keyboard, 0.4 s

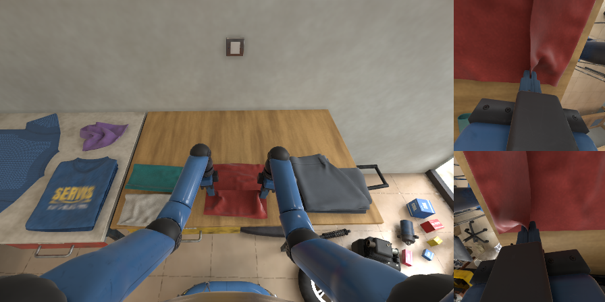R 158 819 401, -15 96 -22, 7 23 97, 5. L -69 818 412, 13 96 -23, -2 -23 -97, 2. Base. Head 0 52. Camera 1650, 0 79 62, 100 0 0

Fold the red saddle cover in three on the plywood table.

R> d1 f3 w3 k1 x5 L> f3 w3 k1 x2
